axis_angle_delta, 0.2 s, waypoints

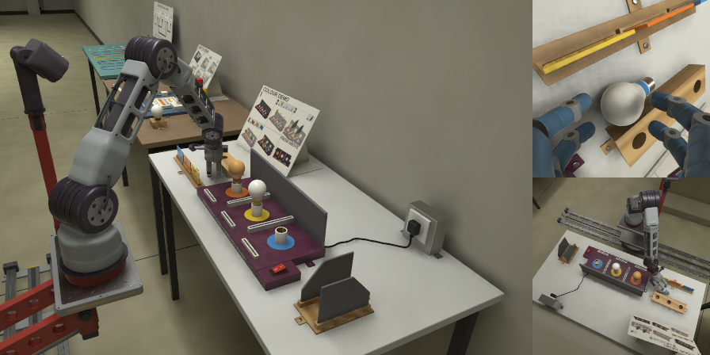R 794 415 60, 18 50 -85, 31 79 53, 64, tips 19 -40 146, 18 40 146, -18 39 146, -18 -39 146. Camera 277 -1055 807, 40 79 -46, 90 -44 2

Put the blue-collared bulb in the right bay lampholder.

position: 0.3 1.0 -1.5; rotation: 0.71 -0.41 -0.58 0.5; gripper: 6.5; thumb: 0.0 0.0 0.0; index: 0.0 0.1 0.0; middle: 0.0 0.0 0.0; ring: 0.0 0.0 0.0
